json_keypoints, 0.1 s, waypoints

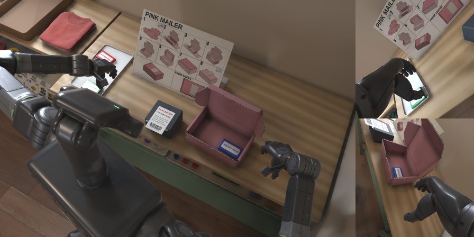R 500 -241 877, 0 0 -100, 59 81 0, 83, tips 15 -2 124, 21 95 125, 4 96 125, -12 97 122, -28 97 106. L 364 475 859, -1 14 -99, -100 -9 0, 58, tips 15 -10 124, 21 -83 126, 4 -83 126, -13 -83 121, -27 -85 109. Base. Camera -81 -317 1924, 40 35 -84, 67 -74 1
{"right": {"points": [499.5, -240.9, 997.1, 469.7, -282.6, 877.1, 530.2, -199.6, 877.2], "thumb": [15.2, -2.1, 124.0], "index": [20.6, 95.3, 125.0], "middle": [4.0, 95.8, 125.1], "ring": [-12.4, 96.6, 121.9], "little": [-27.5, 96.8, 106.2]}, "left": {"points": [365.1, 458.0, 978.2, 325.2, 471.0, 859.3, 402.3, 478.2, 859.4], "thumb": [15.2, -10.5, 124.5], "index": [20.6, -83.0, 125.5], "middle": [4.3, -82.9, 125.7], "ring": [-12.6, -83.3, 121.5], "little": [-27.2, -85.4, 109.2]}, "base": [0.0, 0.0, 0.000]}

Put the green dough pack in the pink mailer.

{"right": {"points": [500.0, -241.8, 996.5, 471.2, -283.2, 876.4, 530.2, -200.4, 876.6], "thumb": [15.4, -1.9, 124.1], "index": [20.6, 94.8, 125.5], "middle": [4.1, 94.3, 125.1], "ring": [-12.3, 95.9, 121.9], "little": [-27.8, 96.2, 106.4]}, "left": {"points": [350.2, 512.1, 974.1, 309.7, 525.0, 855.3, 387.8, 533.5, 855.5], "thumb": [14.3, -9.9, 124.5], "index": [20.6, -83.2, 125.5], "middle": [3.4, -83.2, 125.8], "ring": [-12.6, -83.5, 121.5]}, "base": [0.6, 0.3, -0.001]}
